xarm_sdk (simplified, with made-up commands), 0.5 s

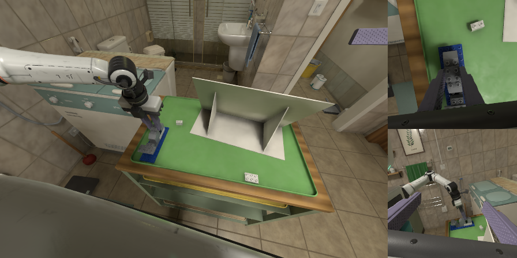R 436 -206 448, -3 100 -7, 94 1 -34, 128. L 450 275 85, 18 1 -98, 6 -100 0, 31. Base. Head 15 50. Camera 144 20 498, 62 17 -77, 26 -97 0
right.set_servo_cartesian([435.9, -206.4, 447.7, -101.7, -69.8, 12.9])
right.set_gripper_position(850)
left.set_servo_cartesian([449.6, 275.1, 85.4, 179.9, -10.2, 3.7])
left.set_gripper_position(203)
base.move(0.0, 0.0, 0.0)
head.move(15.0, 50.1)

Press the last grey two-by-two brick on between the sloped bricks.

right.set_servo_cartesian([435.8, -206.5, 447.7, -101.7, -69.9, 13.0])
left.set_servo_cartesian([449.6, 275.0, 74.4, 179.9, -10.3, 3.7])
left.set_gripper_position(0)
base.move(0.0, -0.1, 0.0)
